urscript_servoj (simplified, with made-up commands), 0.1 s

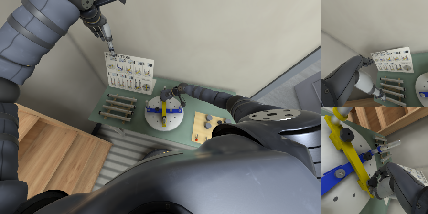R joints 29 40 -57 74 85 -35 -87, 532 -208 85, 38 -5 -93, 10 100 -1, 14, tips 13 27 124, 17 68 126, 6 45 69, -10 42 61, -21 40 56. L joints 87 17 -67 91 52 -97 63, 603 24 539, 0 0 -100, -100 0 0, 96, tips 15 12 123, 21 -106 124, 4 -106 125, -13 -107 122, -28 -104 102. Torso joints 845. Base. Head -20 62. Camera 111 -22 819, 44 -16 -88, -34 -94 0
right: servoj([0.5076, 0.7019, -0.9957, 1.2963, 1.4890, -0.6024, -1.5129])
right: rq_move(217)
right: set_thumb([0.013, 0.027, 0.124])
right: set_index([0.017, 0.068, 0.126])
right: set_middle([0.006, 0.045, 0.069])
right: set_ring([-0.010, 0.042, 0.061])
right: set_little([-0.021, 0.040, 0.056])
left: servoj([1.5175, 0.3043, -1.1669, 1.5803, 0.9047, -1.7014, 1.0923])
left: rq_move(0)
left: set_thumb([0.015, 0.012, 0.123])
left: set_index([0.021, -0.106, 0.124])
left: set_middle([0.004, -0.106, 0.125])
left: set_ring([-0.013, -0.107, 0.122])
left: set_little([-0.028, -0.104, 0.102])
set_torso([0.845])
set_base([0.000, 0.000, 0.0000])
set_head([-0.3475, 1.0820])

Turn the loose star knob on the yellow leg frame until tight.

right: servoj([0.5057, 0.7036, -0.9901, 1.2974, 1.5036, -0.6057, -1.5221])
right: rq_move(254)
right: set_thumb([0.018, 0.038, 0.121])
right: set_index([0.017, 0.054, 0.122])
right: set_middle([0.006, 0.045, 0.068])
left: servoj([1.5170, 0.3050, -1.1669, 1.5817, 0.9045, -1.7014, 1.0929])
set_base([0.000, 0.000, 0.0002])
set_head([-0.3451, 1.0812])
